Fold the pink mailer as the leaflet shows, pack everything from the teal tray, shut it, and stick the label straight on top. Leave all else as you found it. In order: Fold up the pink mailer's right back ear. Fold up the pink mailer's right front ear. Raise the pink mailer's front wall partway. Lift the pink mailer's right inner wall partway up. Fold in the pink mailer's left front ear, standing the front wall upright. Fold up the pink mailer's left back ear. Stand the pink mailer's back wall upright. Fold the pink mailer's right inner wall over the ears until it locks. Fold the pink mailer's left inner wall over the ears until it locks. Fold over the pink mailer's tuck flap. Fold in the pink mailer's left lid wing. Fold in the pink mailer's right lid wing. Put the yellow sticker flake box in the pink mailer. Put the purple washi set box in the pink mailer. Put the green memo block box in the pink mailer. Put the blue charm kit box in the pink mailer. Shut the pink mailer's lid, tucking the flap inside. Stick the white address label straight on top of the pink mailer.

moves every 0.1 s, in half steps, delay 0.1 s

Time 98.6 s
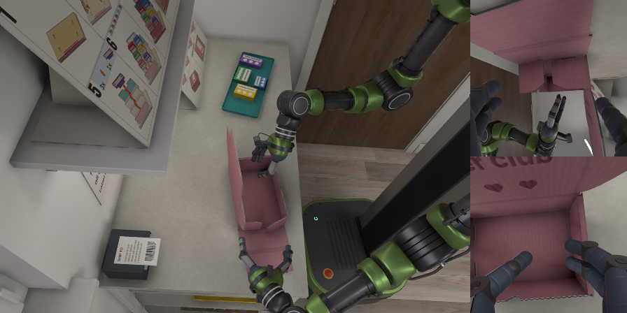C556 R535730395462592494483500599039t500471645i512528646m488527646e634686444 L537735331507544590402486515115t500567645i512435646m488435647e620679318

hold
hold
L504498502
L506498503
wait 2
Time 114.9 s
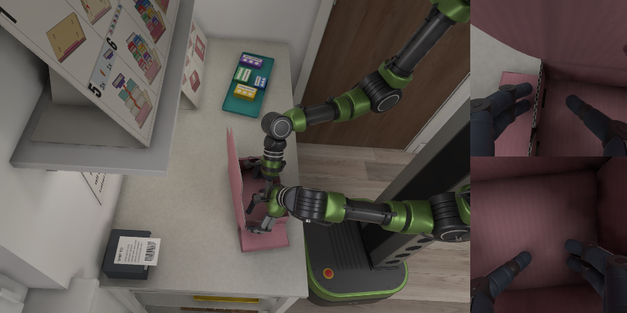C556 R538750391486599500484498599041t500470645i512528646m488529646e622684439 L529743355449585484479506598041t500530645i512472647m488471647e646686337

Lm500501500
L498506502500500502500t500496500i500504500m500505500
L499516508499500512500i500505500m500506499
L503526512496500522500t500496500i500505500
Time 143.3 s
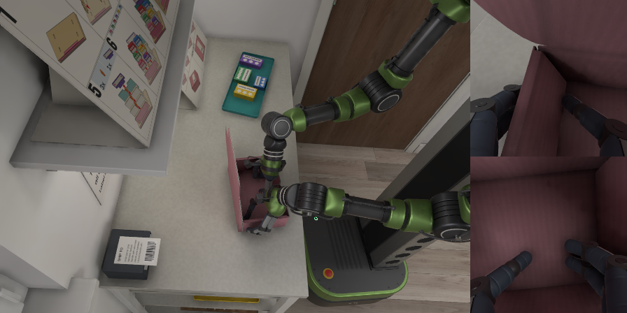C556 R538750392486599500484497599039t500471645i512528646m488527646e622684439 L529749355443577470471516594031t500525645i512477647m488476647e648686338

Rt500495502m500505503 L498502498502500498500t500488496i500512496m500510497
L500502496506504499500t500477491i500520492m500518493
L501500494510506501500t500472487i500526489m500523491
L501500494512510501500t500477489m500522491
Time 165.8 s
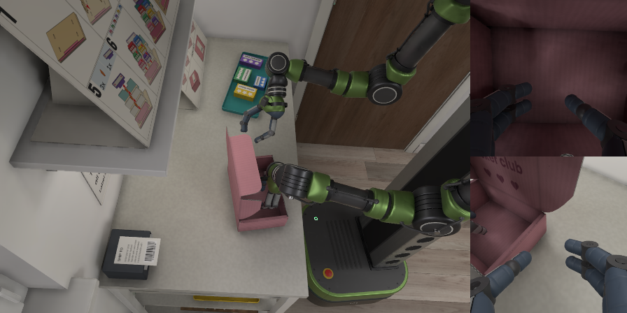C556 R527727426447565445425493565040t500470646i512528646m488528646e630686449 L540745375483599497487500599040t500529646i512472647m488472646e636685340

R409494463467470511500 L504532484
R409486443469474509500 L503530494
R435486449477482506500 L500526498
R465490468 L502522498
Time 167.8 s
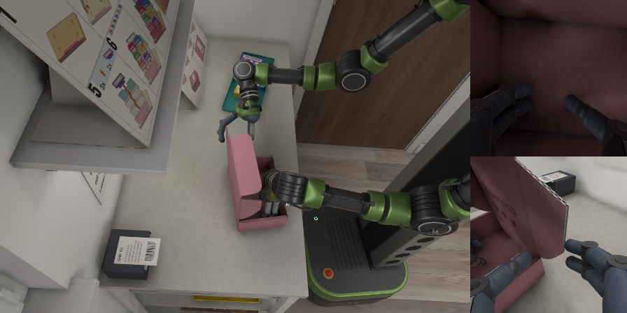C556 R511726413456547424414500550040t500470646i512528646m488528646e602678453 L540750372487599495483502599039t500528646i512472647m488472647e634685340

R561500492
R567500490 Lt500504501
R565500476498500500500
R558498459i500498500 Lt500505501
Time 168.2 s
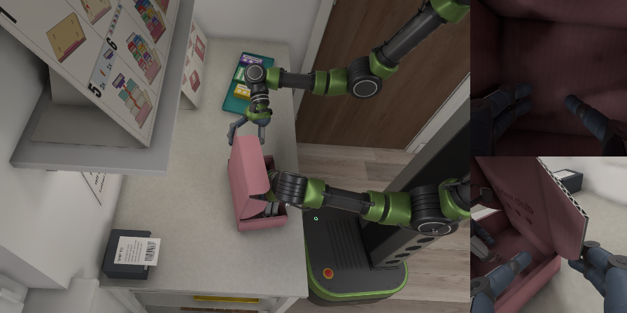C556 R520726412455548424414500551044t500470646i512531647m488532647e612682451 L540750372487599495483503599039t500528646i512472647m488472647e634685340

R546498440i500496500m500495500
R531498429m500495500 Lm500500501
R513500425i500494499m500497500
R497500429i500492499m500500499 Lm500500501
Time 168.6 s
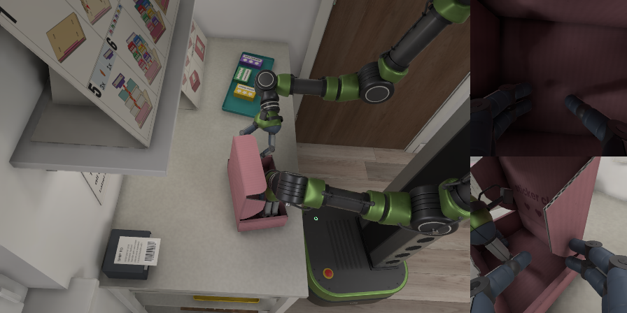C556 R527725403455547424414500551043t500470646i512533648m488527647e621684448 L540750372487599495483503598040t500529646i512472647m488472647e634685340

R482500436i500491499m500501500
R471500447i500493499
R467500463 Lt500506500
R470498475
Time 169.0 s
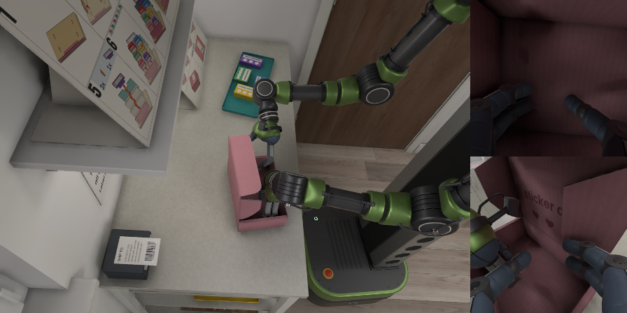C556 R525725393455547424414500551038t500470646i512524646m488528647e620684446 L540750372487599495483502598040t500529646i512472647m488472647e634685340

R477498486i500501500
R485498492i500503501 Lm500499502
Ri500504501 Lt500504501
Ri500505501 Lm500498502
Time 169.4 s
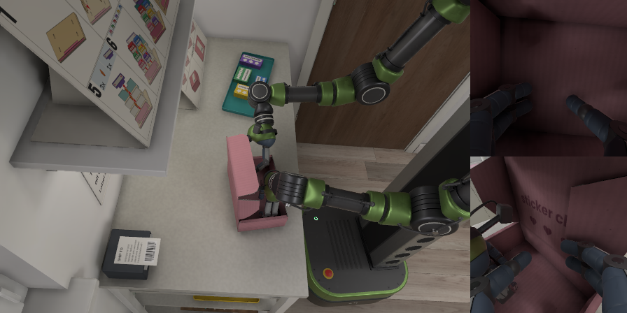C556 R522725391455547424414500551038t500470646i512523646m488528647e616683446 L540750372487599495483503598041t500530645i512472647m488473646e634685340

R504500502i500506501
R511502509i500506501
R530502539i500507502 Lt500503502
R544502568 Lm500497502
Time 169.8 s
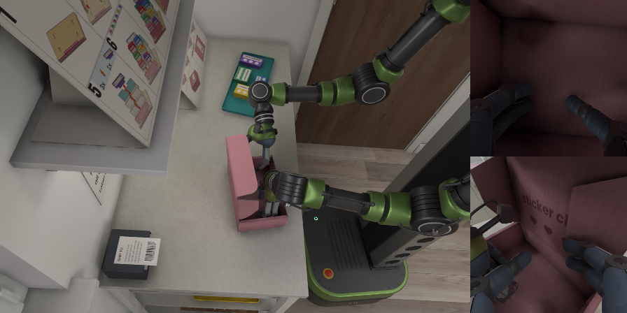C556 R522725392455547424414500550039t500470646i512526646m488528647e616683446 L540750372487599495483503598041t500530645i512472647m488473646e634685340

R534502588i500505501
R511502590
R492502586
R482502579i500498499
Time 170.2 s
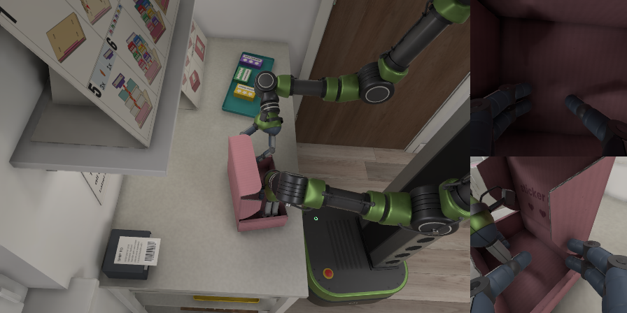C556 R527725405455547424414500551042t500470646i512531647m488528647e621684448 L540750372487599496483502598040t500529646i512472647m488472647e634685340

R485502555
R491500529i500497499
R497500510
Ri500499500
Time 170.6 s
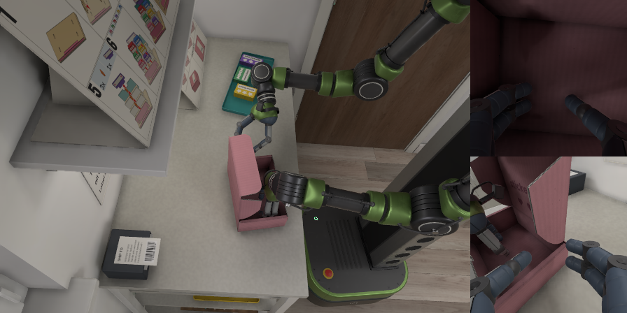C556 R525726413456547424414500550041t500470646i512529646m488528647e618683451 L540750372487599496483502598040t500529646i512472647m488472647e634685340

hold
hold
R490510525509512493500t500492500i500508500m500509500 L504496498
R479522548515524485500t500485500i500515500m500516500 L504474500498502502500t500505501
R473530572522534480500 L511456507495512510500
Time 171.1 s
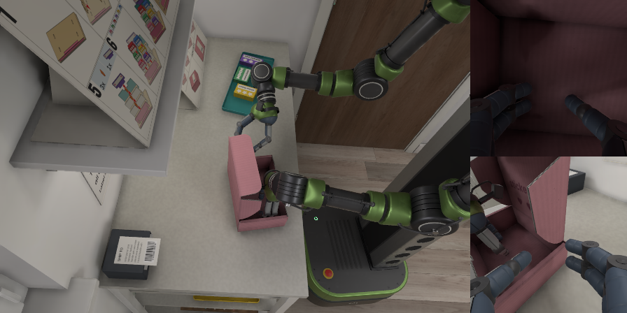C556 R524726414455548425414500551042t500469646i512529646m488529647e618683451 L540750372487599496483502598040t500529646i512472647m488472647e634685340

R474530580522538476500m500509500 L519442516492522521500t500500499m500499500
R480526584522540476500 L529440515489530527500t500497499m500501499
R482524587522542476500 L531440507489534531500t500496499
R486524587522542478500 L529440489489536529500
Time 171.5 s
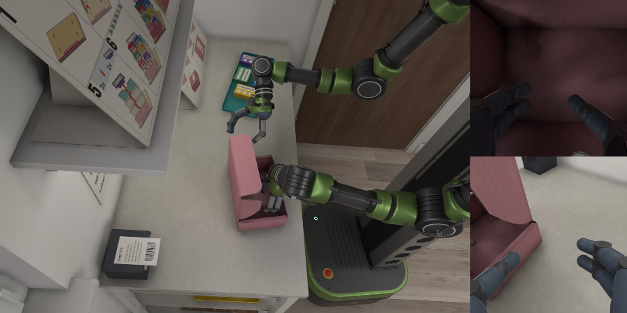C556 R519731427449562441426503567069t500456646i512543646m488543647e618684452 L541743374478597494492505600044t500532646i512472647m488471648e639686340

R485524589520542478500 L529444471489538529500
R487520589518544480500 L527448448489538527500
R489518591518544480500 L529454432489538527500
R495514592516546479500 L532460415489538527500
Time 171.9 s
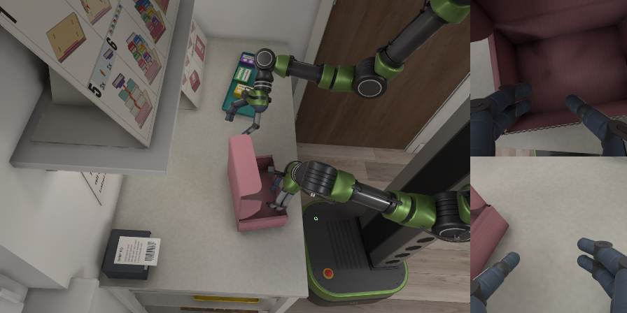C556 R517735442446574461444503583070t500456646i512543646m488543647e619684453 L546733370461592494511511599041t500529646i512472647m488472647e649687337

R499512594516546481500 L535468405489538527500
R503508593514546481500 L538478397487538527500
R505508593514546483500 L542486396488538525500
R507506593514548483500 L548494398486538525500
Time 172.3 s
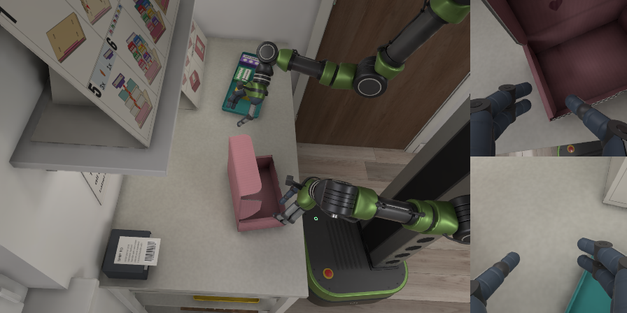C556 R516738457447583481467500594070t500456646i512543646m488543647e620684455 L550727356447585499529520594041t500529646i512472647m488471647e661686336

R509504593511548485500 L551500408486538523500
R513500592509550485500 L538502435490528517500
R515498592509550487500 L523502466
R517496592509550487500 L509500487
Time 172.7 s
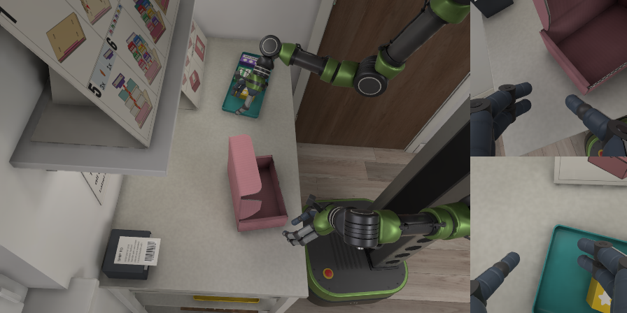C556 R517739473453588500493496600070t500456646i512543646m488543647e621684456 L557727341437577505545530584041t500529646i512472647m488471647e669685340

R521496590507550489500
R524494589507550489500
R524492583507548491500
R519492558505534494500
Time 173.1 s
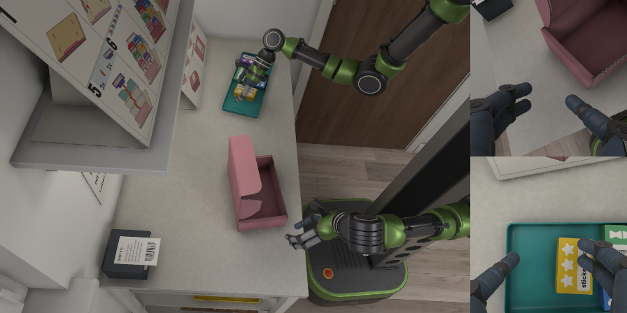C556 R520739488461591516520492598070t500456646i512543646m488543647e622684457 L558727340436577506546532583041t500529646i512472647m488471647e670685341

R513494531
hold
hold
hold
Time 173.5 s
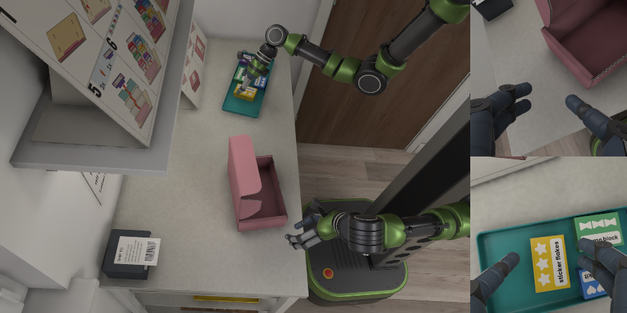C556 R522738496466591523534489593070t500456646i512543646m488543647e623684457 L558727340436577506546532583041t500529646i512472647m488471647e670685341

hold
hold
L504498500
R504498498 L506496499
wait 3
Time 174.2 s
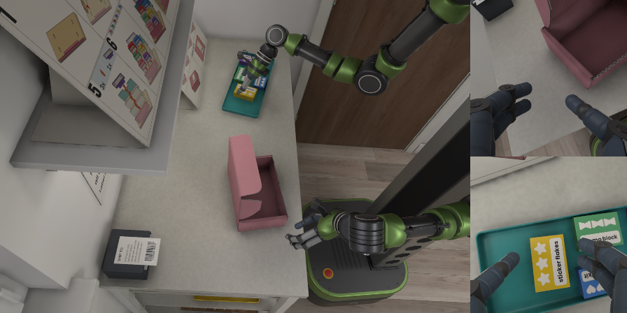C556 R523738496466591523534489593070t500456646i512543646m488543647e623684457 L559726340436577506546532583041t500529646i512472647m488471647e670685341

R502502500
R502520498500502500500
R502540498
R504550498
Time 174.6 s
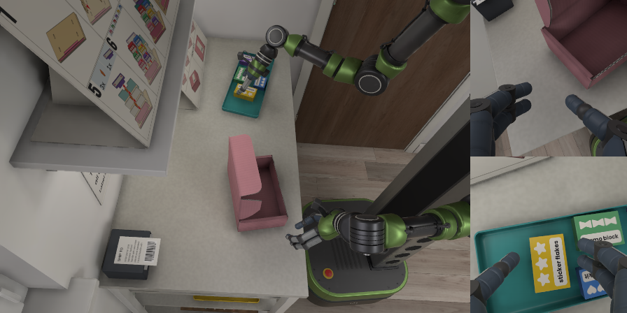C556 R523739496467591523535489593070t500456646i512543646m488543647e623684457 L559726339436577506546532583041t500529646i512472647m488471647e670685341

R502548498
R502538498
R502530498
R502518500
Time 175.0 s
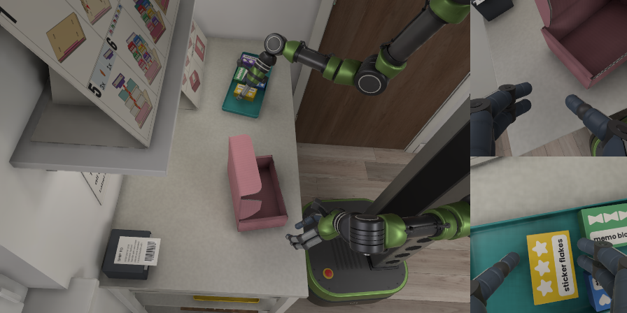C556 R523747495467591523535489593070t500456646i512543646m488543647e623684457 L559726340436577506546532583041t500529646i512472647m488471647e670685341

hold
hold
hold
Rt500504500i500496500m500496500
Rt500505500i500495500m500495500
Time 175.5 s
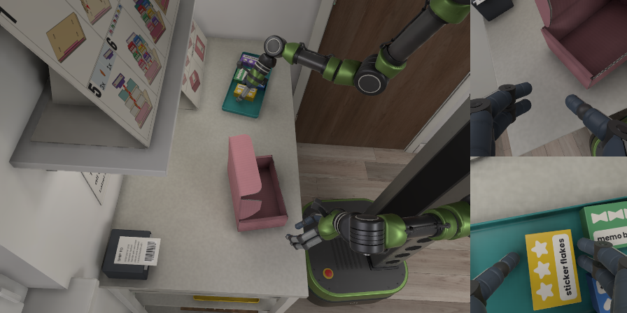C556 R523749496467591523535489593070t500455646i512543646m488543647e622684457 L559726339436577506546532583041t500529646i512472647m488471647e670685341

Ri500495500
Rt500505500i500495500m500495500
Rt500505500i500495500m500495500
Rt500505500i500495500m500495500
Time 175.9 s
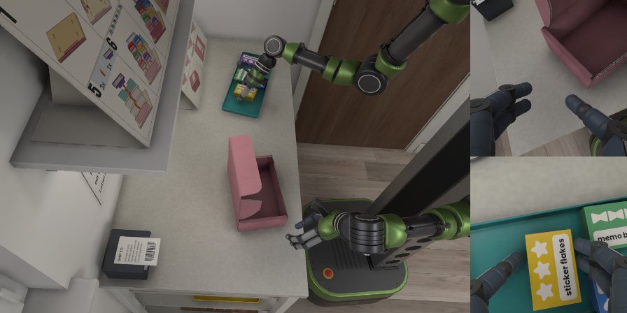C556 R523749496467591523535489593059t500461646i512537646m488537647e622684457 L559726339436577506546532583041t500529646i512472647m488471647e670685341

Rt500505500i500495500m500495500
Rt500505500i500495500m500495500
Rt500501500i500495500m500494500
Rt500503499i500498499m500497499
Rt500507498i500496499m500495498
Rt500512498i500494499m500494499
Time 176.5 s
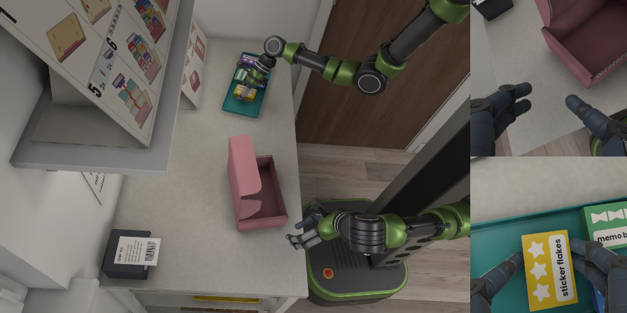C556 R523749496467591523535489593051t500464646i512532647m488532647e622684457 L559726339436577506546532583041t500529646i512472647m488471647e670685341

Rm500493499
Ri500493499m500492499
Ri500492499
hold
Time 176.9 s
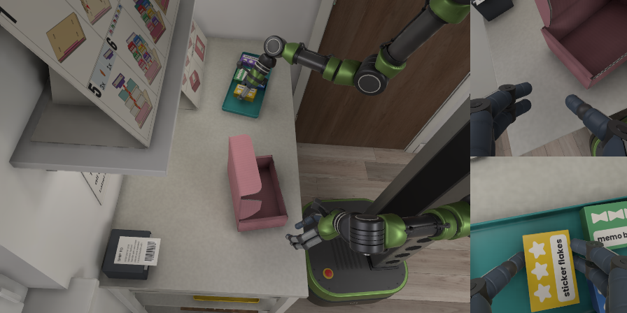C556 R523749496467591523535489593049t500466645i512533646m488533647e622684457 L559726340436577506546532583041t500529646i512472647m488471647e670685341

hold
R502488498
R502478498
R502458498
R507442495
R531436471498500504500
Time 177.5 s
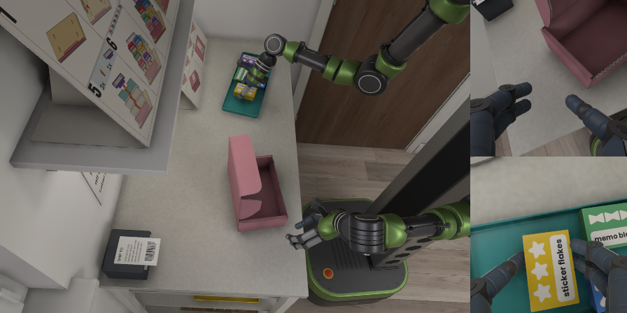C556 R523746495467591523535489593049t500466645i512533646m488533647e623684457 L559726340436577506546532583041t500529646i512472647m488471647e670685341

R558436443495500506500
R576438417495500510500
R578434403499496512500
R570432396501492514500
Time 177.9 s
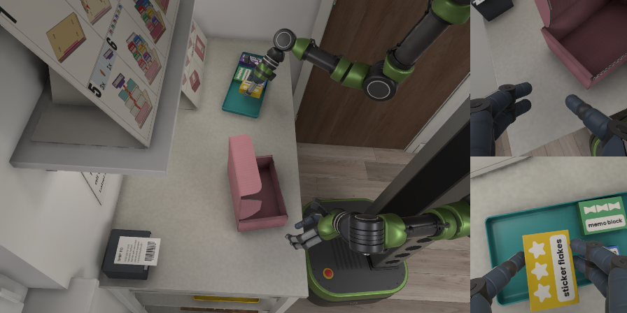C556 R529736489464591522535492593049t500466645i512533646m488533647e632686452 L559726340436577506546532583041t500529646i512472647m488471647e670685341

R561432391505486515500
R551432388507482515500
R541434383511478515500
R532436378512472517500
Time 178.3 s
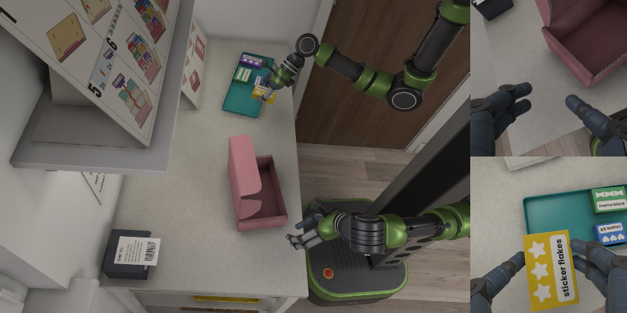C556 R539725471456587521530492595049t500466645i512533646m488533647e648686444 L559726339436577506546532583041t500529646i512472647m488471647e670685341

R522440376512468519500
R512450371514464519500
R503458368514462519500
R493474365512462517500
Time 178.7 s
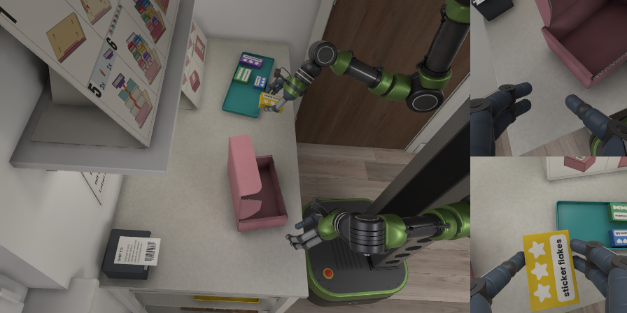C556 R543716451445581519516487598049t500466645i512533646m488533647e660685443 L559726339436577506546532583041t500529646i512472647m488471647e670685341

R487486364510462517500
R483502364509462513500
R481514364507462511500
R481526366506466505500
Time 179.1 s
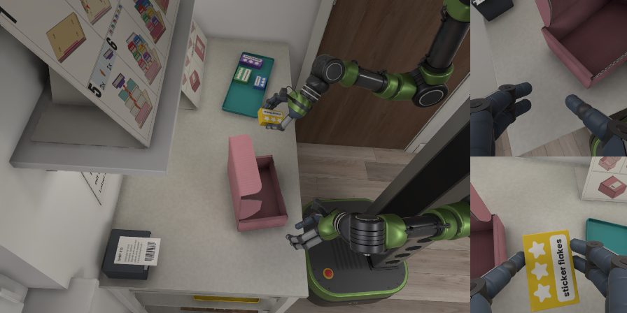C556 R541712429434574512496480598049t500466645i512533646m488533647e662684449 L559726339436577506546532583041t500529646i512472647m488471647e670685341

R481536368504468502500
R482546370502472496500
R484554374501474492500
R484562378501478486500
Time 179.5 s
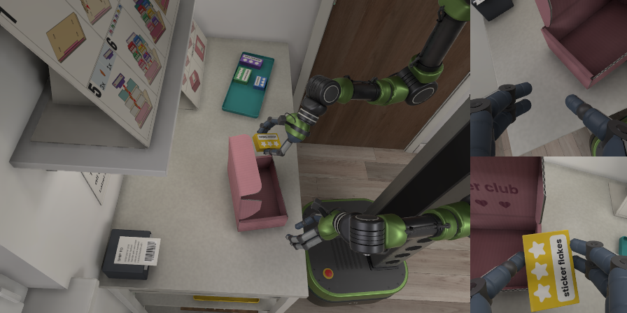C556 R538718408431573503479477595049t500466645i512533646m488533647e653686451 L559726339436577506546532583041t500529646i512472647m488471647e670685341

R485568382500482482500
R487574384499486474500
R488578390497490468500
R487578400498496460500
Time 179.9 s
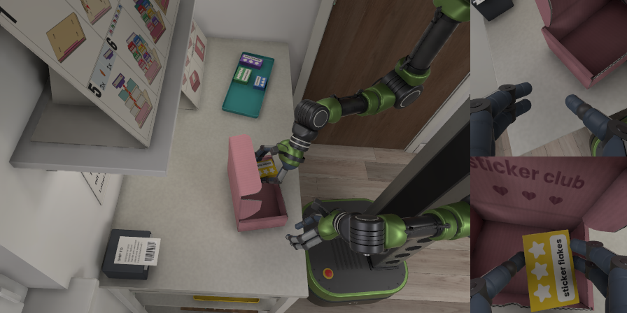C556 R535729388438579496467479592049t500466645i512533646m488533647e641687446 L559726339436577506546532583041t500529646i512472647m488471647e670685341

R490576415498500458500
R493568443499502466500
R499560472
R503548492
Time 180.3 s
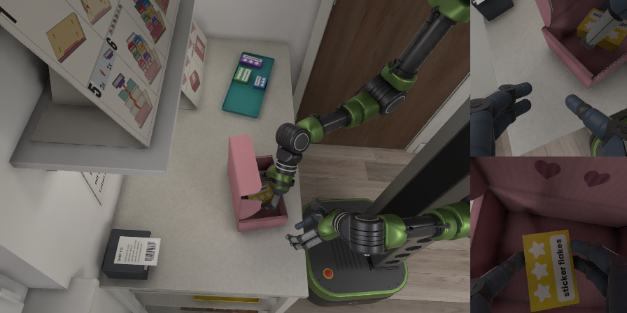C556 R534742373457590495463487592049t500466645i512533646m488533647e625685437 L559726339436577506546532583041t500529646i512472647m488471647e670685341

R504536500
hold
R502510502
hold
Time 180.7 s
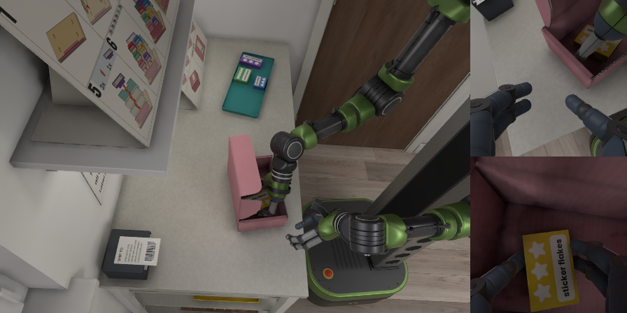C556 R534749372460591495462489592049t500466645i512533646m488533647e623684435 L559726339436577506546532583041t500529646i512472647m488471647e670685341

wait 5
R502498502
hold
hold
Rt500505499i500496499m500496499
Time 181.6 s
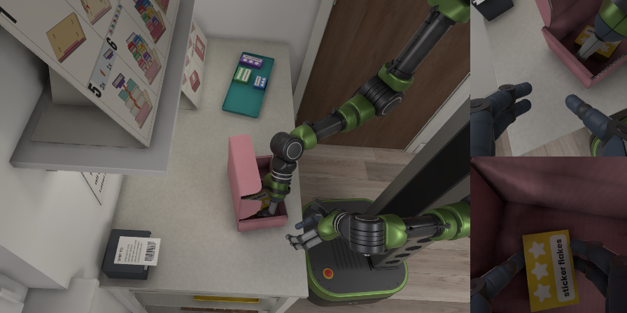C556 R534749372460591495462489592050t500466645i512533646m488533647e623684435 L559726339436577506546532583041t500529646i512472647m488471647e670685341

Rt500499500i500499500m500499500
Rt500498500i500502500m500502500
Rt500497500i500503500m500503500
Rt500497500i500504500m500504500
Rt500496500i500505500m500505500
hold
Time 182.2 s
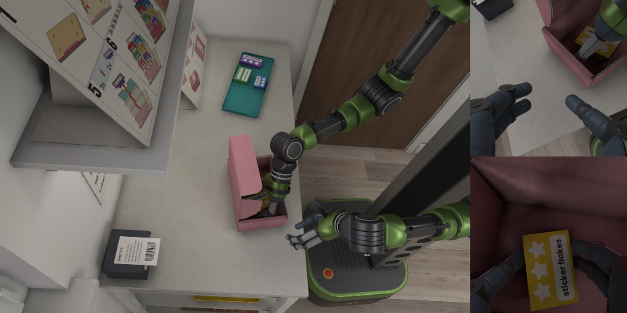C556 R534749372460591495462489592055t500463645i512536646m488536647e623684435 L559726339436577506546532583041t500529646i512472647m488471647e670685341

hold
hold
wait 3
R502474502
R503448506
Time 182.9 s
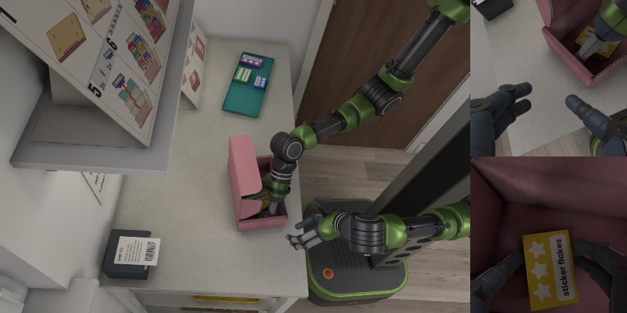C556 R534749372460591495462489592062t500460645i512539646m488539647e623684435 L559726339436577506546532583041t500529646i512472647m488471647e670685341

R519432534496502498500
R540432566495504493500
R553436596493504491500
R554436610495504491500
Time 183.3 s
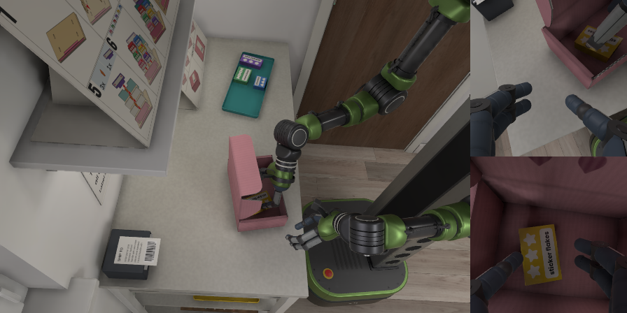C556 R537739378461592494463491593062t500460645i512539646m488539647e627685438 L559726339436577506546532583041t500529646i512472647m488471647e670685341

R547440617497506494500
R539446620499506494500
R528454625503508494500
R520462630504510496500
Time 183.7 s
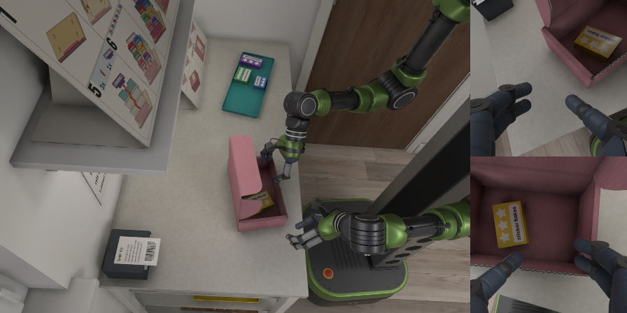C556 R544730397465593492466495594062t500460645i512539646m488539647e638686445 L559726339436577506546532583041t500529646i512472647m488471647e670685341

R509470634506512497500
R499480637506512499500
R489490636508514499500
R483500637508514497500
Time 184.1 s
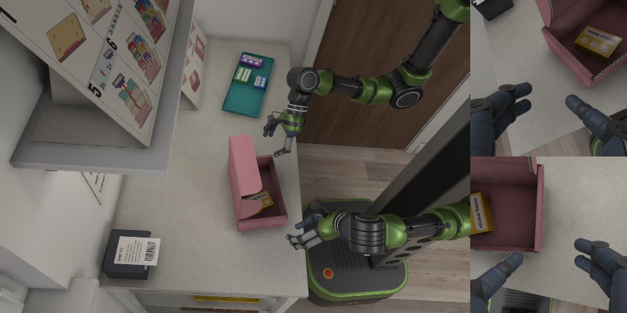C556 R545725418466594496471493595062t500460645i512539646m488539647e644687447 L559726339436577506546532583041t500529646i512472647m488471647e670685341

R477508634508516497500
R471514634508516497500
R469518634506516497500
R469522634506518497500
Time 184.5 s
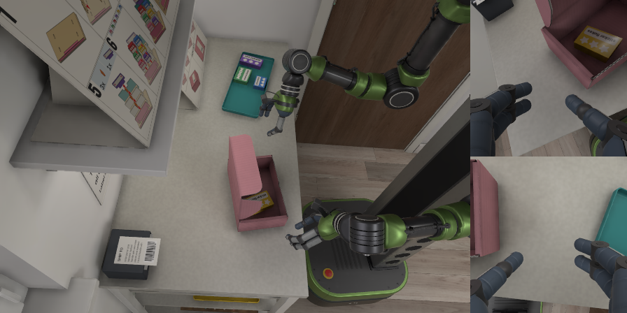C556 R541726440467594503479490597062t500460645i512539646m488539647e641687447 L559726339436577506546532583041t500529646i512472647m488471647e670685341

R471524634504518496500
R473526632504518496500
R475524632504516496500
R477524632502516496500
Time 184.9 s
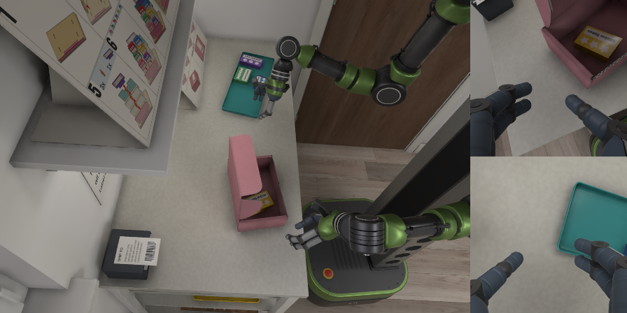C556 R536731461470595507488489599062t500460645i512539646m488539647e634686449 L559726339436577506546532583041t500529646i512472647m488471647e670685341

R479524633502518498500
R481524633500518498500
R485522633500520498500
R487520635498518498500
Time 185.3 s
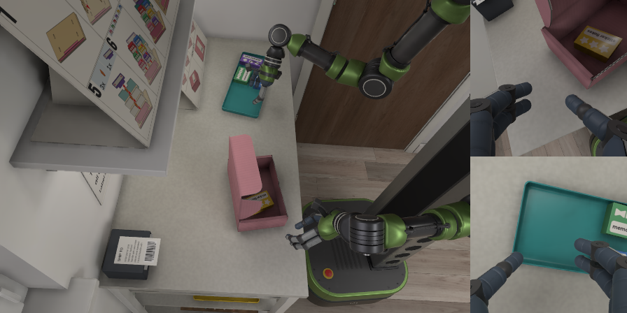C556 R533735483472596510497489599062t500460645i512539646m488539647e626685454 L559726339436577506546532583041t500529646i512472647m488471647e670685341

R491518636498520498500
R495516636496520498500
R499512637496522500500
R503508637494522499500
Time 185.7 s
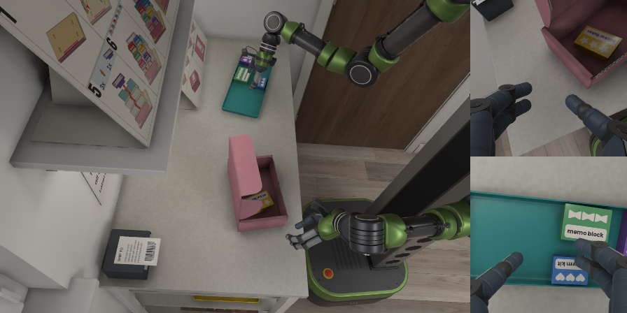C556 R531738505475596511508491599062t500460645i512539646m488539647e617682464 L559726340436577506546532583041t500529646i512472647m488471647e670685341

R505504637494524501500
R507498637492526501500
R509492635490528503500
R512486630490528503500
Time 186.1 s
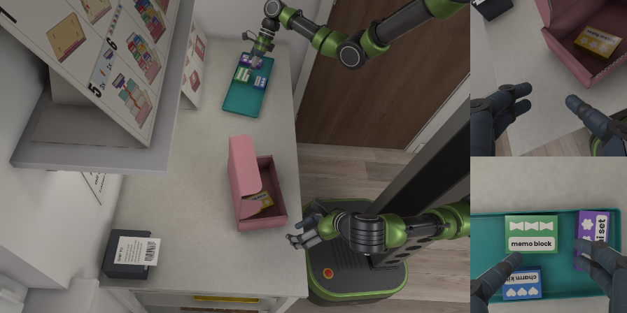C556 R531739527476597510521495598062t500460645i512539646m488539647e610676477 L559726340436577506546532583041t500529646i512472647m488471647e670685341

R511486593492522503500
hold
hold
hold
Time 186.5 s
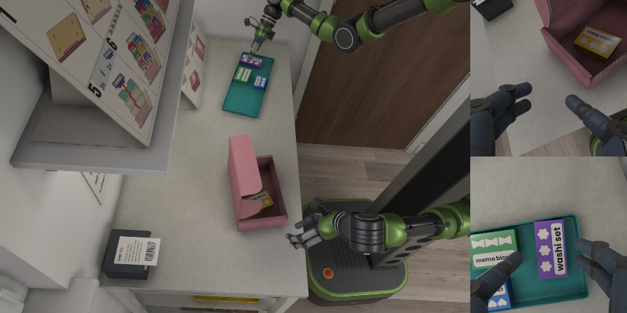C556 R532738542476597508532500595062t500460645i512539646m488539647e607669488 L559726340436577506546532583041t500529646i512472647m488471647e670685341

hold
hold
hold
hold
R500498498
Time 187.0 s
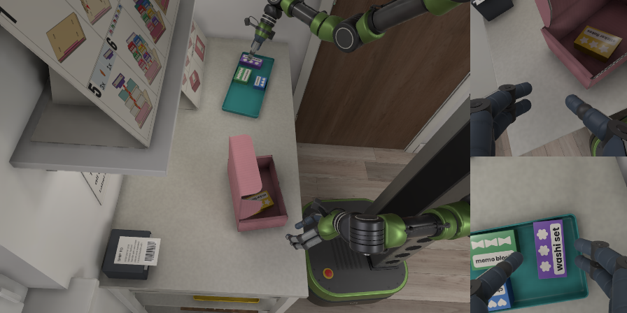C556 R532738542476597508532500595062t500460645i512539646m488539647e607669489 L559726340436577506546532583041t500529646i512472647m488471647e670685341

R500498496
hold
hold
hold
